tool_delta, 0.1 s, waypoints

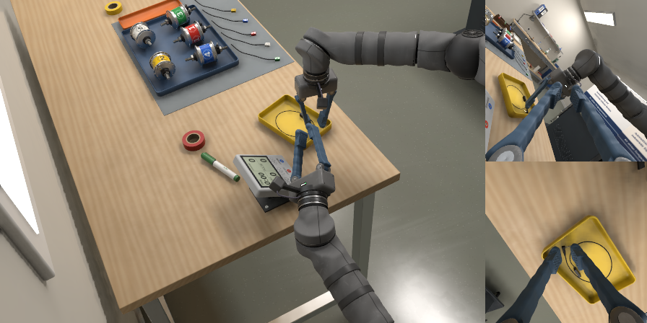R 64 1052 1040, -4 100 1, -97 -3 -24, 18. L 34 910 867, 2 -20 98, 74 -66 -14, 17. Camera 1088, -9 75 66, 99 12 0

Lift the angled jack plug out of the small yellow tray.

R500500509500500501500 L500500500499499501500
